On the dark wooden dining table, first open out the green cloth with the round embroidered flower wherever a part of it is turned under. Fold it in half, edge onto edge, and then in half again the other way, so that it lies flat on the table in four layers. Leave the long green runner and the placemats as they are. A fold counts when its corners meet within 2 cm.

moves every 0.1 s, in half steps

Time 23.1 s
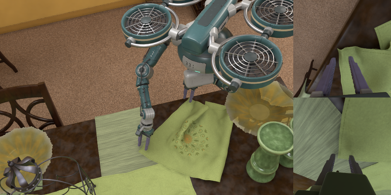C554 R451877431476591467581500442036e465795499 L519878507482596479572498431033e577823489

R500516500 L500518500
R500516500 L500516500
R500514500 L500514500
R500510500
L500504500
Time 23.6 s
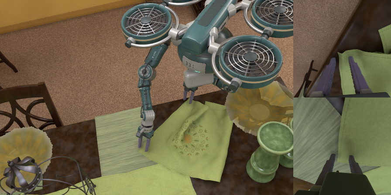C554 R451881431476591467581500442035e468797498 L519881507482596479572499431034e577823489

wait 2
R502502500500500500491 L502502498500500500492
R504502499500500500482 L503502496500500500483
R507502497 L505502495
R507502495500500500474 L505502495500500500476
R504502499 L505502495
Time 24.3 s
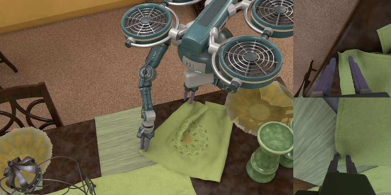C554 R452881430476591466581500442014e468797498 L520881506482596479572498431033e578823489

R502502500500500502491 L505502497500500500467
R504504501500500502495 L505502497
R504504501502500500495 L504502499
R504502501502500500495
hold
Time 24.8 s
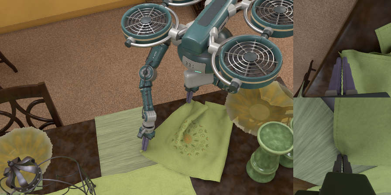C554 R452881430476591467581500442002e469797497 L521881505482596479572499431003e578823488

hold
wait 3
L502500498
R502498500e500492498 L502496498
R502490500e500484498 L502490500e499488496
R502480500e500478498 L502480500e499478496
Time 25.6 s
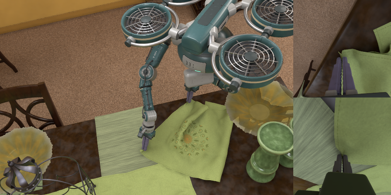C554 R453880430475591467581501442002e469796497 L521880505482596479572498431003e578822488

R500472500e502472500 L500472500e498470498
R500466500e500466500 L500466500e500464500
R500462502e500460500 L500462500e500460500
R500454502e496456501 L500454500e500456500
R500448500e493452503 L500448500e500454500
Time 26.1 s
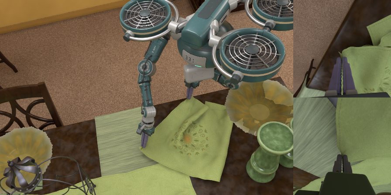C554 R453870430475591467581501442002e469786497 L521871505482596479572498431003e578813487

R500446500e491450503 L500446500e500456500
R500452500e496454501 L500452500e500456500
R500454500e498456502 L498454500e500456500
R500456500e500456500 L500458500e500456500
R498456500e500456500 L500456500e500456500
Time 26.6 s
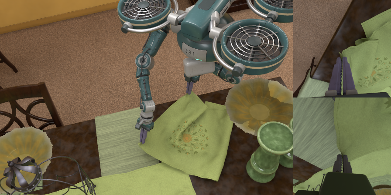C554 R453857430475591467581501442002e468774497 L521857505482596479572498431003e578802488

R498456500e500456500 L500458500e500456500
R500458500e502458500 L500458500e500456500
R500458500e500456500 L500458500e500456500
R500460500e500458500 L500458500e500456500
R500456500e498456500 L500456500e500456500
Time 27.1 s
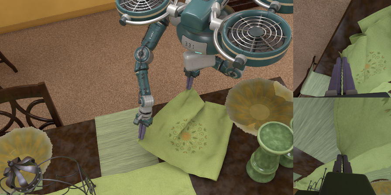C554 R452847430475591467581501442002e468763497 L521847505482596479572498431003e578791488

R500456500e500456500 L500456500e500456500
R500456500e500456500 L500456500e500456500
R500458500e502458500 L500458500e500456500
R500456500e500456500 L500456500e500456500
R500454500e500456500 L500456500e500456500
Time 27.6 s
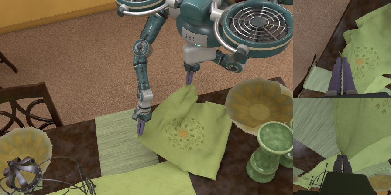C554 R453834430475591467581501442002e468752497 L521835505482596479572498431003e578780488

R500456500e500456500 L500458500e500456500
R500458500e502456500 L500458500e500456500
R500456500e498456500 L500454500e500456500
R500456500e498456502 L500454500e500456500
R498456500e500456500 L500458500e500456500
